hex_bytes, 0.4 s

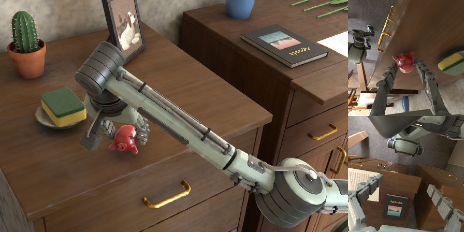R 507 409 939, 0 100 0, -83 0 -56, 116. L -66 542 691, 10 87 49, -98 0 20, 51. Camera 592, 3 58 81, 100 -5 0

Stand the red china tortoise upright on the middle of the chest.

8008008008008008000007E87FE7DE800800800A3E
